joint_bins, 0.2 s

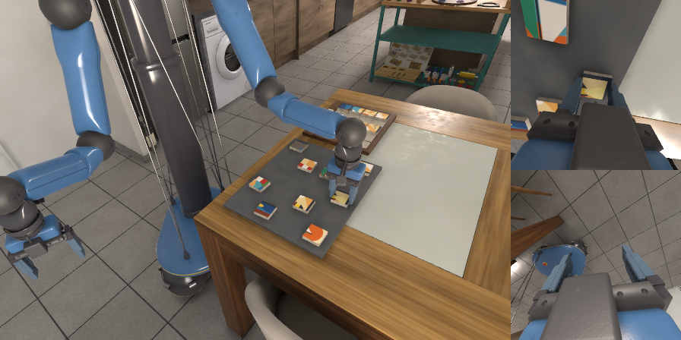R joints 33 16 99 0 -115 -33, 445 -457 855, 0 0 -100, 0 -100 0, 94. L joints 9 28 68 0 -96 109, 599 296 789, 0 0 -100, 89 46 0, 49. Torso joints 653. Base. Camera 1068 -208 1452, -69 33 -64, 49 87 -8

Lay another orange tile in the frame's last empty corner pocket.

128 128 128 128 128 128 255 128 128 130 128 127 128 97 128 128 128 128
